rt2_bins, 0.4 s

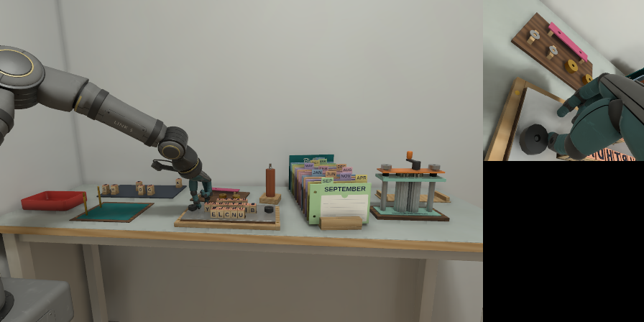R 496 -254 35, 0 0 -100, 92 -40 0, 11, tips 10 25 103, 13 61 105, 5 36 62. Base. Camera -205 -463 292, 97 13 -18, 12 -99 -2

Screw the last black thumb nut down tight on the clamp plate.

0 125 141 128 128 128 128 189 129 124 128 128 128 128 128 128 128 128 128 128
